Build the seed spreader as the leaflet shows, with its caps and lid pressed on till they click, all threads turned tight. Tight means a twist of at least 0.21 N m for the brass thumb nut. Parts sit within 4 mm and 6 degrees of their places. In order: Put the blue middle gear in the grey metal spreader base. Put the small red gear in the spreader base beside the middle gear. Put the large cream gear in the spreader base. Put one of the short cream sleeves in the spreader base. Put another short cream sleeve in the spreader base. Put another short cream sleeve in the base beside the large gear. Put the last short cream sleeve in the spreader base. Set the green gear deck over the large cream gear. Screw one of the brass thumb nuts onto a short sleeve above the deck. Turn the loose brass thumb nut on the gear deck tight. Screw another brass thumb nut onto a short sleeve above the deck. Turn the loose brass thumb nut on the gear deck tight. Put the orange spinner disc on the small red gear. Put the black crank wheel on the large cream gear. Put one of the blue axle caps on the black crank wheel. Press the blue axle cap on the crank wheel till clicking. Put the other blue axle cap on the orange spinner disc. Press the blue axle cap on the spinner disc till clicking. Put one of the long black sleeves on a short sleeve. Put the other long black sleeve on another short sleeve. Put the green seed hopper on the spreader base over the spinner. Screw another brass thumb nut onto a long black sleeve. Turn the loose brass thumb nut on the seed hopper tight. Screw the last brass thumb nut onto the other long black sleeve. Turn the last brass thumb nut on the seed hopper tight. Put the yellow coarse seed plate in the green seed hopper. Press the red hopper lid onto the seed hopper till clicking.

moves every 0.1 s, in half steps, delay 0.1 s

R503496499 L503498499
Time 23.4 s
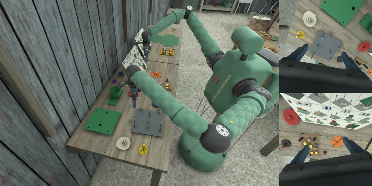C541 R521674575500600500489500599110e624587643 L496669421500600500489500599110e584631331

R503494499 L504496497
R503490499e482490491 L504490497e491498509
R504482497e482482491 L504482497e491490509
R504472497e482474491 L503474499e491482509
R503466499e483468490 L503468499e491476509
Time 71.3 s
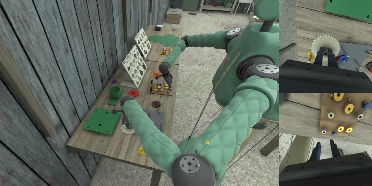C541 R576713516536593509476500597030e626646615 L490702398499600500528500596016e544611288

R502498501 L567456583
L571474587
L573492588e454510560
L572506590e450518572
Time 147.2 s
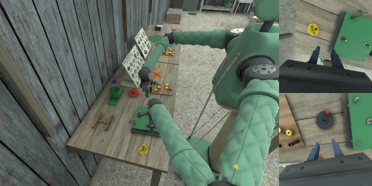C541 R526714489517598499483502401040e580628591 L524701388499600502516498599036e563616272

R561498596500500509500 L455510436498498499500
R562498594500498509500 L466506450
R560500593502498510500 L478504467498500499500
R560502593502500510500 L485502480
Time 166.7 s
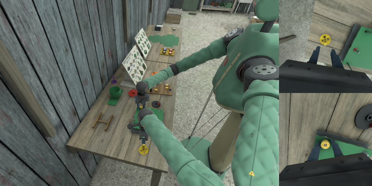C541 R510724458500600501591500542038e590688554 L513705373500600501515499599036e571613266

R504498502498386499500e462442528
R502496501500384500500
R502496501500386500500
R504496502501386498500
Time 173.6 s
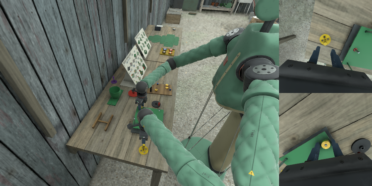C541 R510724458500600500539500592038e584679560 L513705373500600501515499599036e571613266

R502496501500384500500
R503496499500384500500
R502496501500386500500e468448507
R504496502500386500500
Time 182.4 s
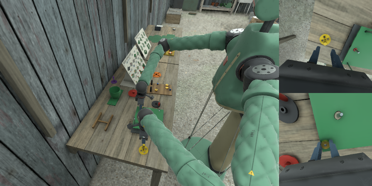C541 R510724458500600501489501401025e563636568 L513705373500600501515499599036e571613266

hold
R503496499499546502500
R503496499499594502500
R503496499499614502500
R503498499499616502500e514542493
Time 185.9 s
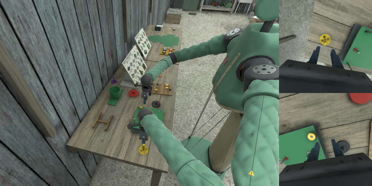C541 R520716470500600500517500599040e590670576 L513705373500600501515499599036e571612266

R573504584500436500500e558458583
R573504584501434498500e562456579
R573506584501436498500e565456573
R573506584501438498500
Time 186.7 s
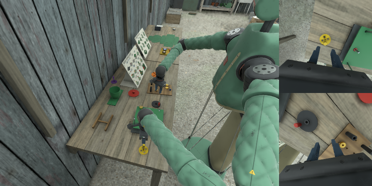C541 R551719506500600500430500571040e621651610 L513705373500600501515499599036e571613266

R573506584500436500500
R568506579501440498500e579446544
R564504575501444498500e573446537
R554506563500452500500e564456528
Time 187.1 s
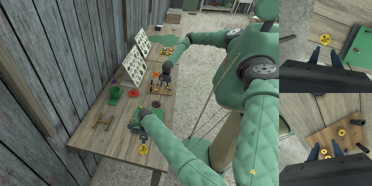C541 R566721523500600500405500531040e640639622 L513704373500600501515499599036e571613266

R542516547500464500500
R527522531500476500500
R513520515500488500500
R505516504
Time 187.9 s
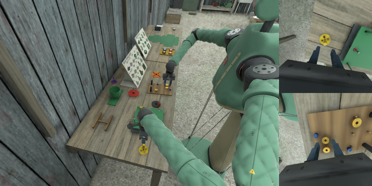C541 R575726534500600500400500502040e653633626 L513705373500600501515499599036e571613266

hold
hold
R501498498
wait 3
Re487496498
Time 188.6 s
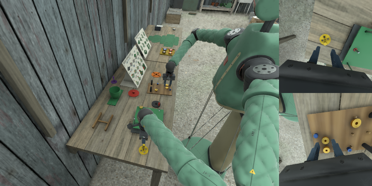C541 R575726534500600500400500502040e652633626 L513705373500600501515499599036e571613266

Re479482501
Re473476500
Re473476500
Re473476500
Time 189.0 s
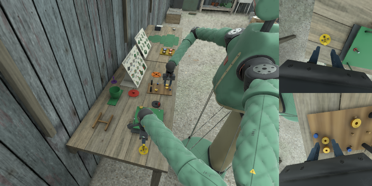C541 R575726534500600500400500502040e650629627 L513705373500600501515499599036e571613266

Re471474500
Re473474500 L502496501
Re470472499
Re466470497
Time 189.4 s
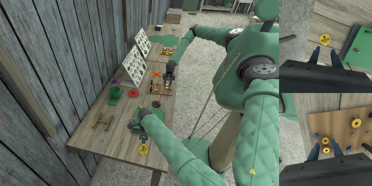C541 R575726534500600500400500502040e646624627 L513705373500600501515499599036e571613266

Re470470499
Re469472496
Re469472496
Re469472496
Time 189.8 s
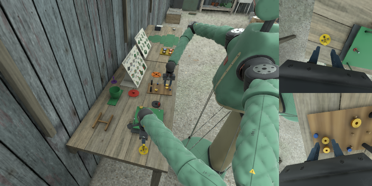C541 R575726534500600500400500502040e641617627 L513704373500600501515499599036e571613266

Re467470495
Re466472493
R502498501
hold
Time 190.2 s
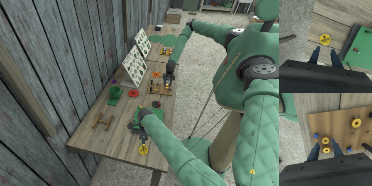C541 R575726534500600500400500502040e635610627 L513704373500600501515499599036e571613266

hold
hold
R503508499
R502518501e481506493
R502526501e476508491
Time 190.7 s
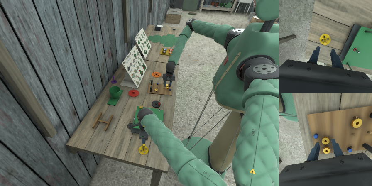C541 R575728534500600500400500502040e635610627 L513704373500600501515499599036e571613266

R502526501
R504524500
R504516502500500500460
hold
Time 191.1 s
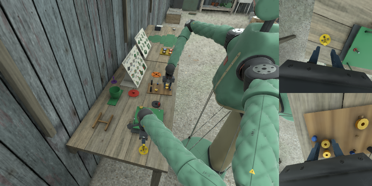C541 R575733534500600500400500502040e632612626 L513705373500600501515499599036e571613266

R503500499
hold
R502496501
R502482501
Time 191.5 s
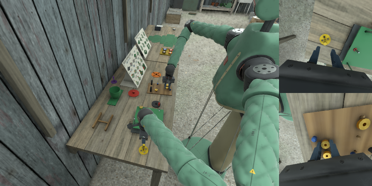C541 R575734534500600500400500502027e632613626 L513704373500600501515499599036e571613266

R500466496500498500500
R496452480500488500500
R488446461500474500500
R478456434500458500500e418482472
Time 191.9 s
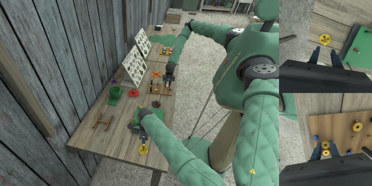C541 R574726531500600500400500496027e632611626 L513704373500600501515499599036e571613266

R471470413500444500500e388490455
R466478399500436500500e374492444
R467480398500436500500e375490438
R469478399499438502500e378486431
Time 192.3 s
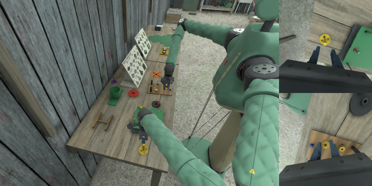C541 R567721513500600500410500456027e612608618 L513705373500600501515499599036e571612266

R470478401499438502500
R470476401500436500500
R470478401500436500500
R468478400498436499500e401480410
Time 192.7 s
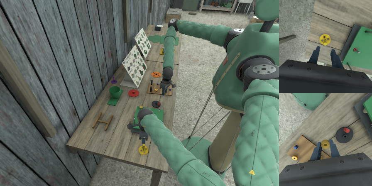C541 R560716491500600501440501420027e587604602 L513704373500600501515499599036e571613266

R468478400498436499500e407478407
R467478402499438502500e413476403
R471480404499438502500e421480400
R472480411500442500500e431478407
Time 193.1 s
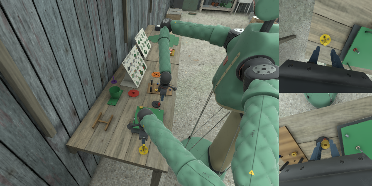C541 R553712469500600500483500401027e567599583 L513705373500600501515499599036e571612266

R476482420498448499500
R481490438497460501500
R486500456499470502500
R492508474500482500500
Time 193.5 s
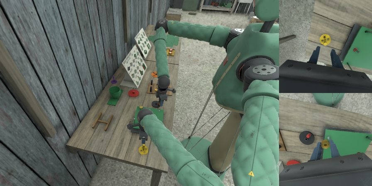C541 R548710453500600500518500402027e556596566 L513705373500600501515499599036e571613266

R500512491500494500500
R503508499
hold
hold
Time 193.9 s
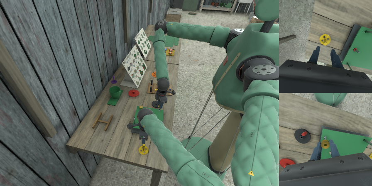C541 R547712451500600500524500403027e553597562 L513705373500600501515499599036e571613266

hold
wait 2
R503498504
hold
hold
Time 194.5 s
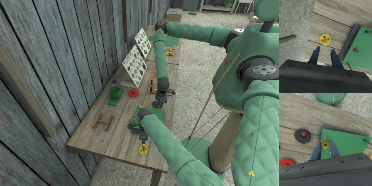C541 R547712451500600500523500403027e553597562 L513705373500600501515499599036e571613266

hold
R504508502
R504520502
R502526501
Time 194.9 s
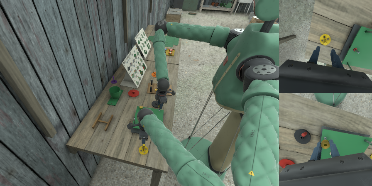C541 R547714451500600500523500403027e553598562 L513705373500600501515499599036e571613266

R502524501
R501520503
R503514504
R504510502
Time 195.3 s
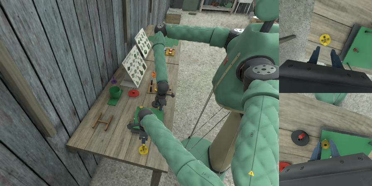C541 R547719451500600500523500403027e553602561 L513705373500600501515499599036e571613266

R504508502
R502510501
R502510501
R502508501
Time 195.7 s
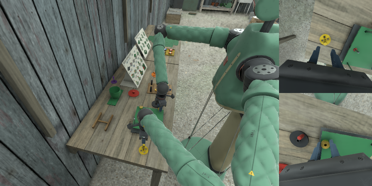C541 R547722451500600500523500403027e553604561 L513705373500600501515499599036e571613266

R502506501
R504504502
hold
hold
R504500502500546500500e505524504
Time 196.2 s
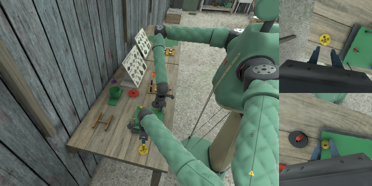C541 R547723451500600500523500403027e553605560 L513705373500600501515499599036e571613266

R504500502500594500500
R504500502500616500500e518558522
R504500502500616500500
R504500502500618500500e520558518
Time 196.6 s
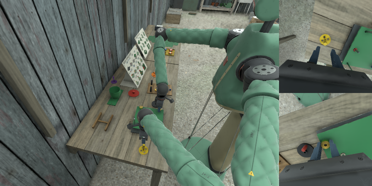C541 R547723451500600500460500408027e555612564 L513705373500600501515499599036e571613266

R504500502500616500500
R504500502500618500500
R504500502500614500500e523558513
R504500502500616500500
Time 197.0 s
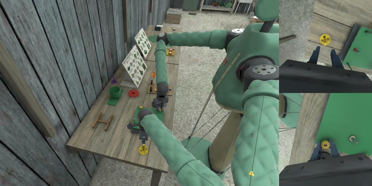C541 R547723451500600500405500469027e560623569 L513705373500600501515499599036e571613266

R504500502500616500500e524558509
R504500502499616502500
R504500502500616500500e526560506
R504500502500614500500
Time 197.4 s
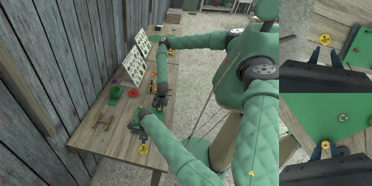C541 R547723451500600500414500551027e566635572 L513705373500600501515499599036e571612266

R504500500500616500500e528562502
R504500500500616500500
R504500500500618500500e531562499
R504500500500616500500
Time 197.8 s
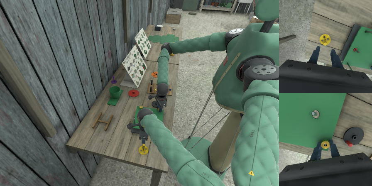C541 R547723451500600500481500598027e572647573 L513705373500600501515499599036e571613266

R504500500500616500500e531562495
R504500500500616500500
R504500500500616500500e534562490
R504500500497616501500
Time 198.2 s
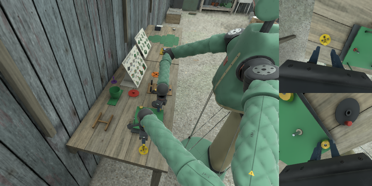C541 R547723451500600501561500579026e579660573 L513705373500600501515499599036e571613266

R504500500497608501500e537560487
R504500500500568500500
R504500500500526500500
hold
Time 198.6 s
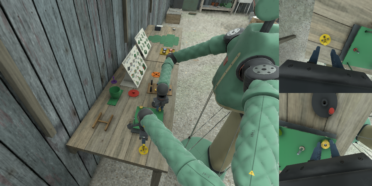C541 R547723451500600500596500528026e586671571 L513704373500600501515499599036e571613266

hold
R504500500500500500511
hold
hold
hold
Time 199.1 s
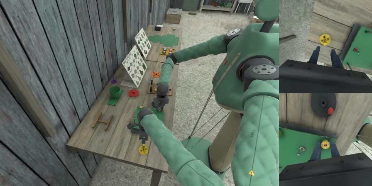C541 R547723451500600501596500527036e587671571 L513705373500600501515499599036e571613266

R502498501498492499500
R501496503498452499500
R501494503500410500500e463448507
R501494503500390500500
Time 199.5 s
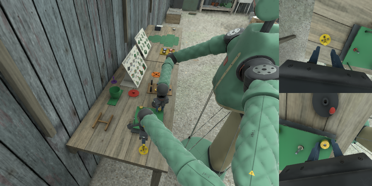C541 R547724451500600500591500541037e586670571 L513705373500600501515499599036e571613266

R502496501500384500500e458436504
R504496502500384500500
R504496502500386500500e461438499
R502496501500386500500
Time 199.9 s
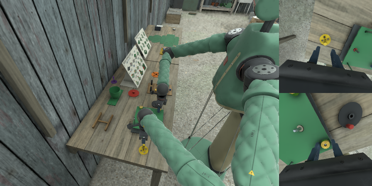C541 R547723451500600500532500595037e577656573 L513705373500600501515499599036e571612266

R502496501500386500500
R502496501500384500500e466442493
R502498501498384499500
R502496501500386500500e466440488
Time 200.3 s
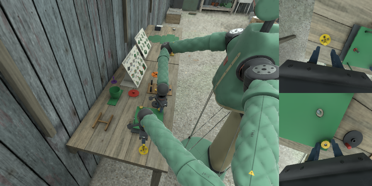C541 R547723451499600500450499587037e570644573 L513705373500600501515499599036e571613266

R504498502500386500500
R502496501500386500500
R502496501500386500500e470446479
R502496501500386500500
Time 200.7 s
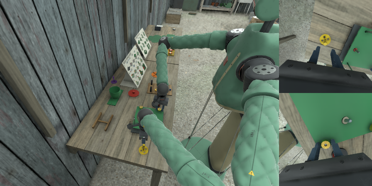C541 R547723451500600500402500520037e564632571 L513705373500600501515499599036e571613266

R502496501500384500500
R504498502500386500500e474448476
R504498502500386500500
R502496501500386500500
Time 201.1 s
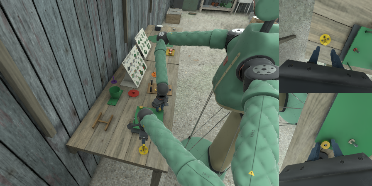C541 R547723451500600500420500440037e559620567 L513705373500600501515499599036e571613266

R502496501500386500500
R502496501500386500500e475446468
R504498502500386500500
R504498502500386500500
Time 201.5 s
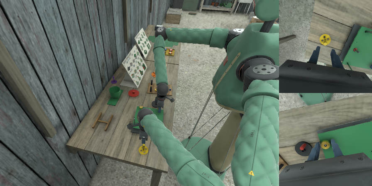C541 R547723451500600500492500400037e554608562 L513705373500600501515499599036e571613266

R504498502500386500500
R502496501499386502500e481452462
R502496501500392500463
R501496503500430500500
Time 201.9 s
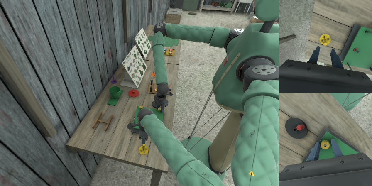C541 R547723451500600500569500427037e550598556 L513704373500600501515499599036e571613266

hold
hold
hold
hold
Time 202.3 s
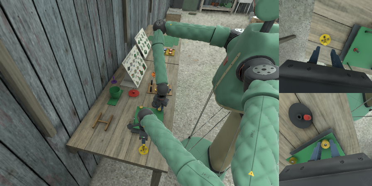C541 R547723451500600500588500452027e549594553 L513705373500600501515499599036e571613266

R504498502500546500500
R504498502500594500500
R504498502500614500500
R504498502500616500500e515556525
